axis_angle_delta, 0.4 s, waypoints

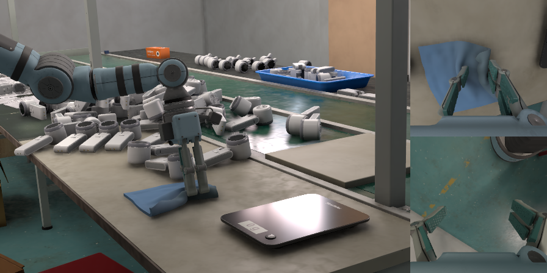R 429 -355 808, 0 0 -100, 0 100 0, 120. L 509 402 781, 16 -13 -98, 60 -78 20, 41. Camera 908 -738 1163, -30 93 -23, 95 29 -6

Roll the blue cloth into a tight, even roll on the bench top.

right position: 0.0 0.0 0.0
left position: -1.2 1.3 0.9; rotation: 0.77 0.64 0.00 7.8; gripper: 5.2
